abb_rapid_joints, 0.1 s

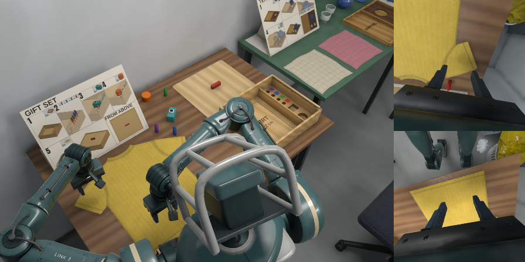R joints 106 -1 -92 110 -76 83 -82, 267 82 157, 1 -1 -100, -20 98 -1, 62. L joints 96 53 -98 98 89 -83 54, 494 270 108, 8 2 -100, -16 99 0, 56. Torso joints 320. Base. Camera -240 226 1172, 58 -29 -76, -44 -90 1
T_ROB_R: MoveAbsJ [106.3,-1.0,-92.3,110.1,-75.9,82.6,-81.6], vmax, fine, tool0;
T_ROB_R: g_MoveTo 62.0;
T_ROB_L: MoveAbsJ [96.3,53.0,-98.3,98.4,89.2,-83.5,54.4], vmax, fine, tool0;
T_ROB_L: g_MoveTo 56.1;
Set_torso [319.8];
Set_base [0.0,0.0,0.0];

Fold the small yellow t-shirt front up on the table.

T_ROB_R: MoveAbsJ [105.1,-7.8,-93.9,105.1,-77.4,81.1,-82.0], vmax, fine, tool0;
T_ROB_R: g_MoveTo 55.0;
T_ROB_L: MoveAbsJ [94.6,54.3,-98.9,97.9,87.8,-81.2,53.9], vmax, fine, tool0;
T_ROB_L: g_MoveTo 51.1;
Set_base [-0.1,-0.1,0.0];
